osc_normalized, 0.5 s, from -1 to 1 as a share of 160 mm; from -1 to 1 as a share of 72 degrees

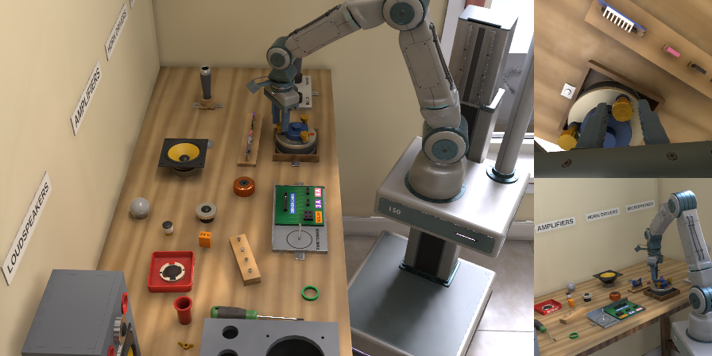R 155 -439 87, 1 -1 -100, -48 -88 1, 35. Base. Camera 1470 295 1153, -66 -39 -64, -51 86 0

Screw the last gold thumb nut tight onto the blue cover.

[-0.019, 0.042, 0.156, -0.031, -0.002, 0.000, 0.36, 0.000, 0.000, 0.000]
